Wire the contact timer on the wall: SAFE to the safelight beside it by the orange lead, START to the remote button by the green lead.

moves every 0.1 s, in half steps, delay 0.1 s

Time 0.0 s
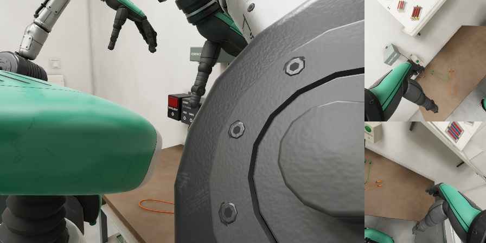C516 R519516347499600501592501540096t515488623i521606624m504606625r487607622l472604602e515509265 L465495422500600500408500460096t515512623i521394624m504394625r487393622l472396602e402517392

hold
B499501498
B496505493
B491510486
B487515479
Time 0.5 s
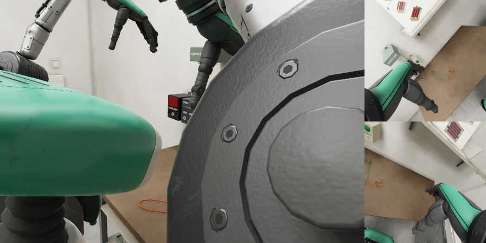C516 R518517347499600501592501538096t515488623i521606624m504606625r487607622l472604602e512509264 L466495422500600500408500462096t515512623i521394624m504394625r487393622l472396602e402517394

R492498503 B483519472
B479524465
B475528459
B473531454
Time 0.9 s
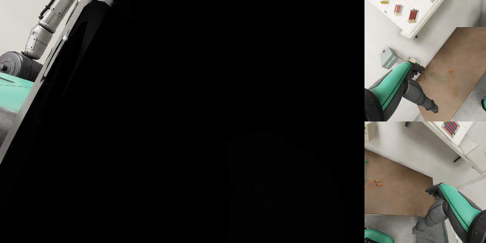C516 R511516345499600501596501530096t515488623i521606624m504606625r487607622l472604602e497509263 L466495425500600500404500470096t515512623i521394624m504394625r487393622l472396602e400517402

B471534450
B469537447
B467539445
B466540443
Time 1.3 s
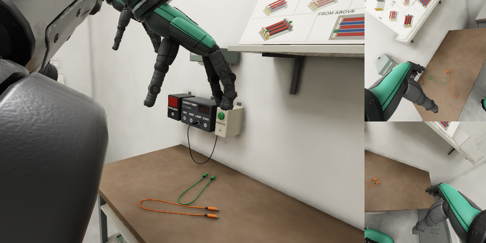C516 R499516343499600501599501515096t515488623i521606624m504606625r487607622l472604602e474509264 L466495429500600500401500485096t515512623i521394624m504394625r487393622l472396602e398517416

B466540442
B467540443
B468538445
B469537447
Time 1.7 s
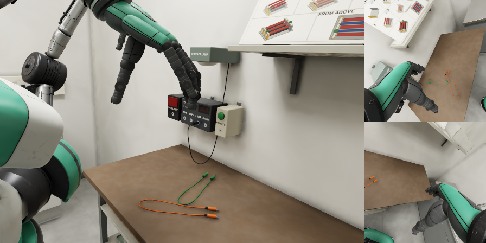C516 R486516343500600501600500499096t515488623i521606624m504606625r487607622l472604602e449509269 L468495433500600500400500501096t515512623i521394624m504394625r487393622l472396602e399517432

B470534450
B472532454
B476528459
B479524464
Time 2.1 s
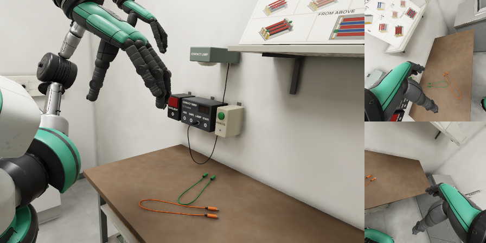C516 R476516345500600501599500486096t515488623i521606624m504606625r487607622l472604602e429509276 L469495436500600500401500514096t515512623i521394624m504394625r487393622l472396602e401517444

B483519471
B486515478
B491510486
B495505493
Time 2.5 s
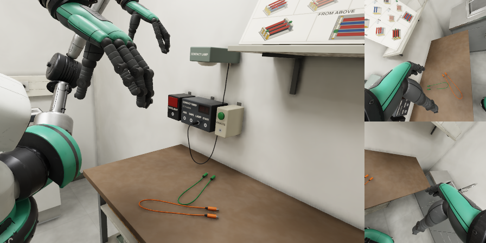C516 R471516346500600501598500479096t515488623i521606624m504606625r487607622l472604602e419509281 L471496438500600500402500521096t515512623i521394624m504394625r487393622l472396602e403517450

hold
hold
hold
hold
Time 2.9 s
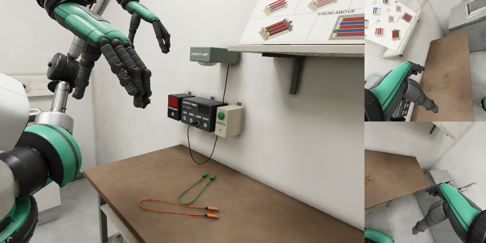C516 R471516345500600501598501479096t515488623i521606624m504606625r487607622l472604602e419509281 L471495437500600500402500521096t515512623i521394624m504394625r487393622l472396602e403517450

hold
hold
hold
hold
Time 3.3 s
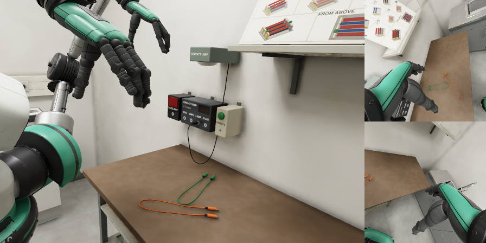C516 R471516346500600501598501479096t515488623i521606624m504606625r487607622l472604602e419509281 L471495438500600500402500521096t515512623i521394624m504394625r487393622l472396602e403517450

hold
Li499500500m500510500r500504501
Li497500500m500534493r500524499l501512505
Li495500500m501554471r501557481l504543504
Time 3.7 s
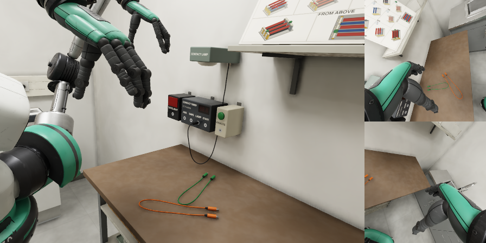C516 R471516346500600501598501479096t515488623i521606624m504606625r487607622l472604602e419509281 L471495438500600500402500521095t515512623i520394624m504410624r487403623l472399604e403517450

Li495500500m502547457r502558455l507562480
Lm502524463r503535451l505547456
Lm501507482r501509470l502519458
Lm500502493l500501480
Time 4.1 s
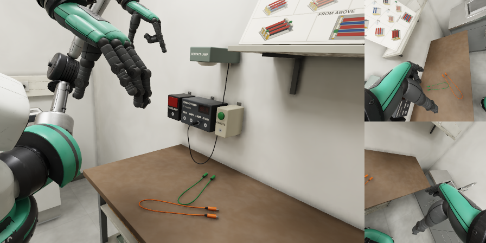C516 R471516346500600501598501479096t515488623i521606624m504606625r487607622l472604602e419509281 L471495438500600500402500521072t515512623i515395624m506456579r490460572l478462567e403517450

Lm500500495r500500495l501499493
Lr500499496l500499497
Ll501500498
Ll500500499
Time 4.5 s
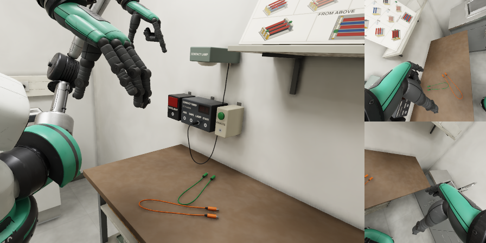C516 R471516346500600501598501479096t515488623i521606624m504606625r487607622l472604602e419509281 L471495438500600500402500521072t515512623i515395624m506456574r490459567l479461560e403517450

hold
L500502500t500497501i500508502
L508520497t500492502i500514502
L516542495t500489501i500516497
L524564492t500488500i500511493
L531580492t500491497i500510485
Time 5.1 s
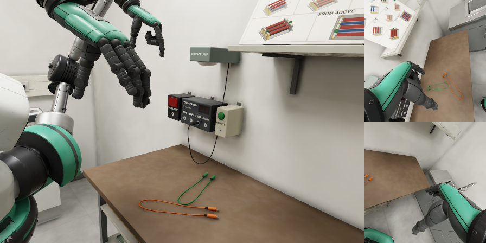C516 R471516345500600501598501479096t515488623i521606624m504606625r487607622l472604602e419509281 L473501437500600500402500521053t515502625i515412623m506456574r490459566l478461560e402521455

L539596489t500491492i501511486
L547606486t500488485i501510491e500556544
L550612483t501490486i502510497e504556539
L550612483t501489490i501506499e509554536
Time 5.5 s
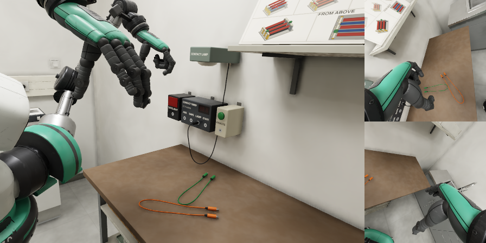C516 R471516346500600501598501479096t515488623i521606624m504606625r487607622l472604602e419509281 L482521435500600500402500521031t516487613i516426608m506456574r490459566l478461560e402532464

L550612483499496498500t501490496i501505500e514552532
L553610484497488500500t500495499i500501499e512542526
L553608484493470500500t500496498i501509497m500500498r500500498l501500499e503526515
L551602485487454500500t500503500i500501500m500501500r500500499l501500500e495506504
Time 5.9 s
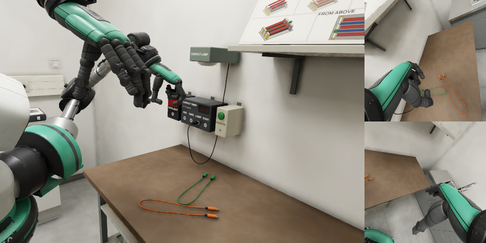C516 R471516346500600501598501479096t515488623i521606624m504606625r487607622l472604602e419509281 L492545431500600498401500516018t517477607i517432607m506456574r490459566l478461560e404541469

L548594487484446499500t501497500e491490494
L543584488483442497500t501492498i501504498m500500499r500500499l500500499
L540578490484440495500t500499500i500498501m500499500r500500501l500500501
L537572490484440492500t500500501l500500501
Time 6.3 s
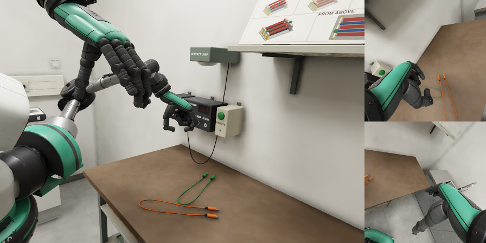C516 R471516346500600501598501479096t515488623i521606624m504606625r487607622l472604602e419509281 L502564428503599487403500478011t517472605i518436606m506457573r490460565l479461559e404537467

L536570491484442492500t500502501m500500501r500500501
L534570489484442492500
L534570489484442489500l500500499e537458470
L533570488488442487500
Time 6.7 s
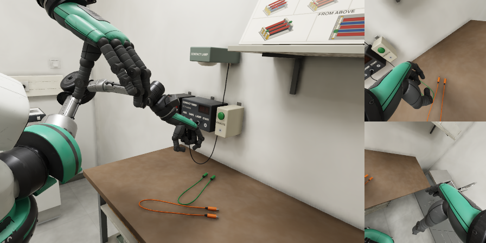C516 R471516346500600501598501479096t515488623i521606624m504606625r487607622l472604602e419509281 L510579426514597480420500440015t517474606i517432608m506456574r490460566l479461560e409529463

L533572488488440484500
L535574487488440484500
L537582485488442484500e602502477
L537590485491442484500e615518477
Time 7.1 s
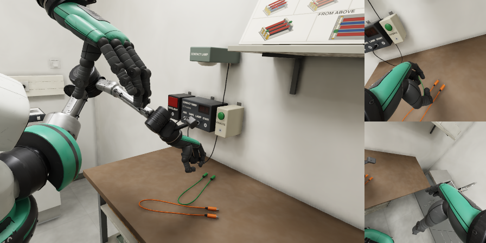C516 R471516346500600501598500479096t515488623i521606624m504606625r487607622l472604602e419509281 L517594423532593482451501413015t517474606i517432608m506457574r490460566l478461559e425524456

L535600487493446483500e619536476
L530602487497454485500e613548474
L521594492496472491500e587554483
L514580495498488497500e557542490
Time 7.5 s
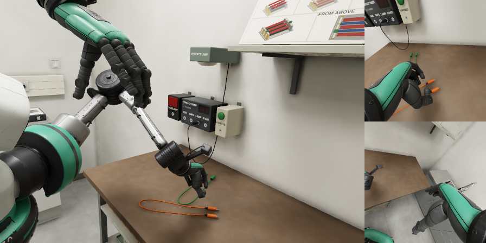C516 R471516346500600501598501479096t515488623i521606624m504606625r487607622l472604602e419509281 L525614421545589493483501401015t517474606i517432608m506457574r490460566l478461559e447533451

L506558498
L500544500e523526498
L500522500e509518506
hold
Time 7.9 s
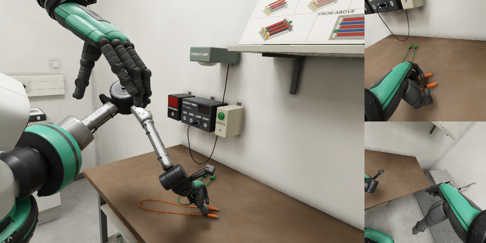C516 R471516346500600501598501479096t515488623i521606624m504606625r487607622l472604602e419509281 L526625420546588493486500401015t517474606i517432608m506457574r490460566l478461559e453538451

hold
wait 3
L497502500t500495500i500505500
L494504499500502500500t500497500i500503499r500500499
L493508500t500499500
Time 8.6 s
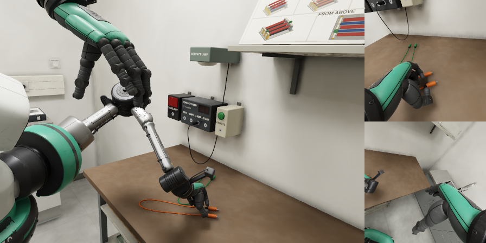C516 R471516346500600501598501479096t515488623i521606624m504606625r487607622l472604602e419509281 L526626420546588493485500401012t517472606i517434608m506457574r490460566l478461559e453538451

L493508500500504500500i500501499
L493508500500504500500t500499499i501504499m500500499r500500499l501500499
L493506500500504497500t500498500i500502501m500500501r500500501l501500500e495514514
L493508500t500498500i500502500m500499500r501500500e496522518
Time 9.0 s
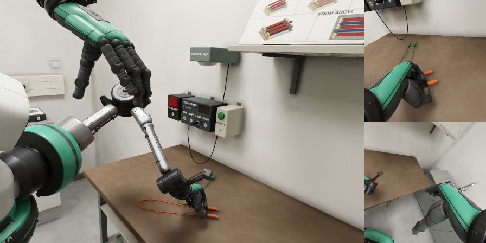C516 R471516346500600501598501479096t515488623i521606624m504606625r487607622l472604602e419509281 L525627420546588492483500401009t517471606i518437607m506457574r490460565l479461559e452540453

L493508500500504500500i500500501m500500501r500500501l500500501e496522515
L494508502e495516514
L497508502
L498510501
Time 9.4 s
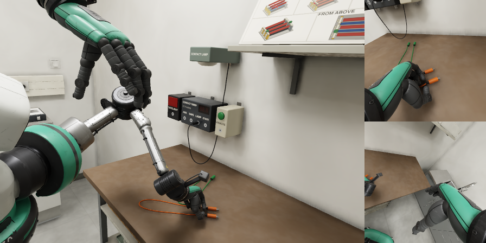C516 R471516346500600501598501479096t515488623i521606624m504606625r487607622l472604602e419509281 L523629421546588491481500402008t517469606i518437608m506457575r490460566l479461560e451543455

L501510502e502512506
L502510503e502520509
L501512504e502520509
L501512504e502516506
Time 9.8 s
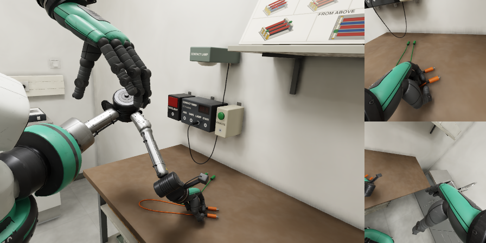C516 R471516346500600501598501479096t515488623i521606624m504606625r487607622l472604602e419509281 L524631421546588491481500402008t517469606i518437608m506457575r490460566l479461560e452546457

L501510504
L501510504
L500510503
L501510502
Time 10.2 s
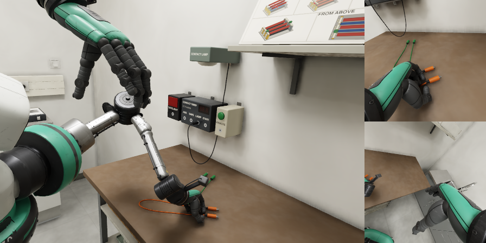C516 R471516346500600501598501479096t515488623i521606624m504606625r487607622l472604602e419509281 L524634422546588491481500402008t517469606i518437608m506457575r490460566l479461560e452548457

L501512504e502514503
L500500500e500500500
Li499499500
Lt499500501
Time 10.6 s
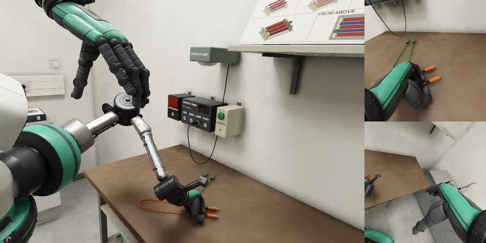C516 R471516345500600501598501479096t515488623i521606624m504606625r487607622l472604602e419509281 L524634422546588491481500402008t518470606i518437608m506457575r490460566l479461560e452548457

hold
hold
hold
L505500504t500504501i500498500
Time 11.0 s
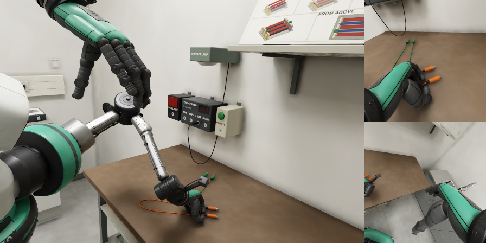C516 R471516346500600501598501479096t515488623i521606624m504606625r487607622l472604602e419509281 L524634422546588491481500402008t518469606i518436608m506457575r490460566l479461560e452548457

L514500505
L522500503t500504500
L526500498
L524502495t499501500
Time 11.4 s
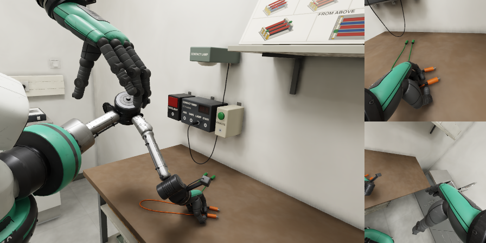C516 R471516346500600501598501479096t515488623i521606624m504606625r487607622l472604602e419509281 L527634422546588491481500402012t518473606i518435608m506457575r490460566l479461560e453548456

L518502494t499498500i500503500
L509502496t500496500i500505500
L504502499t500496501
Lt500496501i500505500
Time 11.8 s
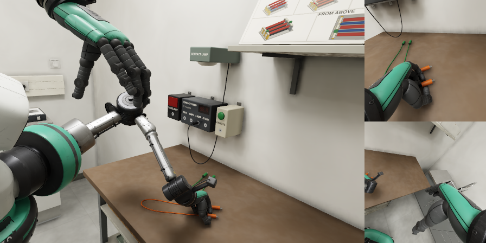C516 R471516345500600501598500479096t515488623i521606624m504606625r487607622l472604602e419509281 L530634421546588491481500402008t517471606i518438608m506457575r490460566l479461560e455547454

Li500505500
Lt500497500i501505500
Li500501500
Lt500499499i500502499m500500499r500500499
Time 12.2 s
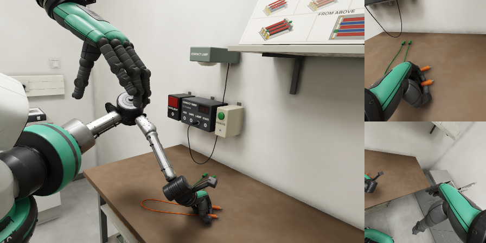C516 R471516345500600501598501479096t515488623i521606624m504606625r487607622l472604602e419509281 L530634421546588491481500402003t518468606i518442608m506457575r490460566l479461560e455547454

Lt500497498i501504497m500500497r500500497l500500498
Lt500495497i501506496l501500497
L498500501i501506497m500500497r500500497
L498490501t500495498i501507497m500500497r500500497l501499497
